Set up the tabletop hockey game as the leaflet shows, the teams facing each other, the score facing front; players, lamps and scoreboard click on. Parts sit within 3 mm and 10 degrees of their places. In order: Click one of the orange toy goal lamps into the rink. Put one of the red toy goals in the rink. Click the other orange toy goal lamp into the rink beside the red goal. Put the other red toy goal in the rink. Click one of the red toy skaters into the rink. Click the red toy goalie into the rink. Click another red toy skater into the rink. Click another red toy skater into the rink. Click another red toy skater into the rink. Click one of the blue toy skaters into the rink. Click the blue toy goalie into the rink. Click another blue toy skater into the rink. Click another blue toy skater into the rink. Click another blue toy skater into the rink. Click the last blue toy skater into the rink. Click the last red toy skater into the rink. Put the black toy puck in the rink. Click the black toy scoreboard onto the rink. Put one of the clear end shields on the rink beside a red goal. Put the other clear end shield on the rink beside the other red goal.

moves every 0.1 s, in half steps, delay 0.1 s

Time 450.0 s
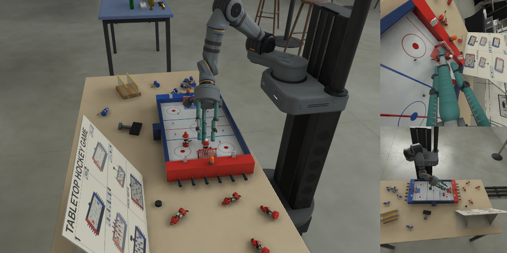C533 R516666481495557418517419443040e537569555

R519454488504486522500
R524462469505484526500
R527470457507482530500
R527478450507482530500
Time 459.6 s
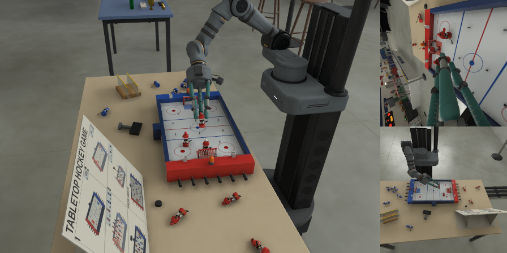C533 R512659504504560420416546529029e548571578

R491538514496492511500
R495528506
R498516501
R501506502
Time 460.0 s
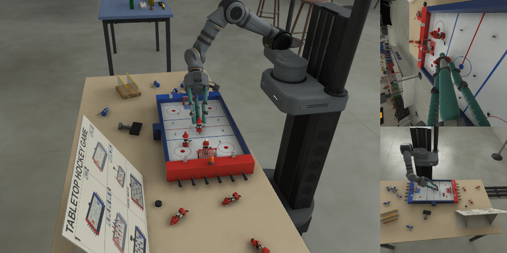C533 R511666507504557418412541524029e544578579

hold
R500500500
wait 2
R502502499
R504504499498500501500
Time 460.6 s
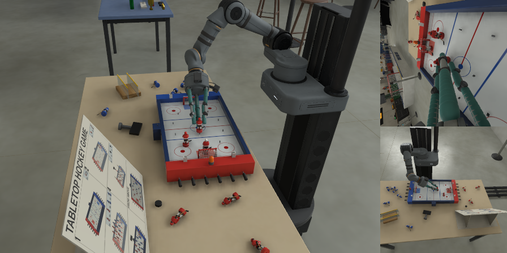C533 R511666507504558418412541524029e544578579

R504508499
R502510499500500500490
R498510501
R498510501
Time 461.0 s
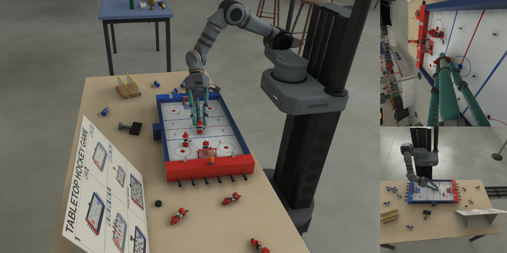C533 R512668506504557418412540524029e544579579

R500508500
R500506500
R500508500
R500510500
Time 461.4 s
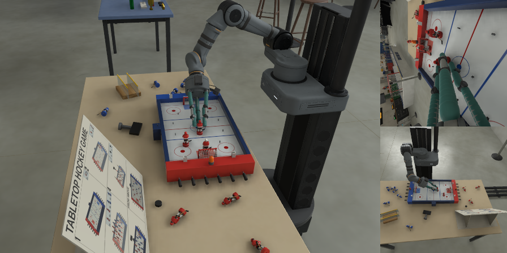C533 R512669506504557418412540524029e543581579

R500512500
R500514500
R500516500
R500518500
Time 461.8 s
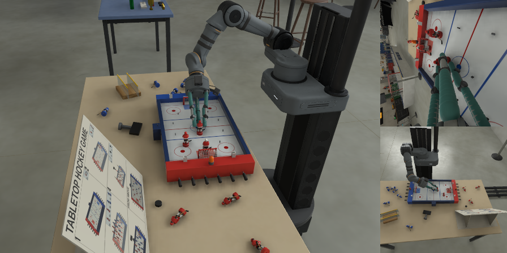C533 R512669506504556417412541523029e543581579

R499502498503500500500
hold
hold
hold
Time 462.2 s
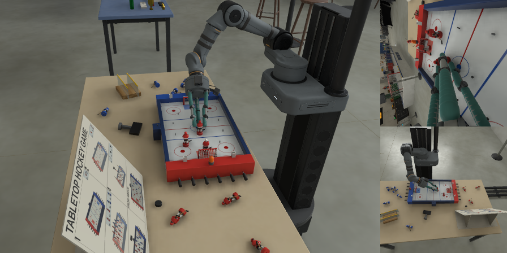C533 R512669506504557418412540523029e543581579

hold
hold
R500500500
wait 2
R500500500501500502512
hold
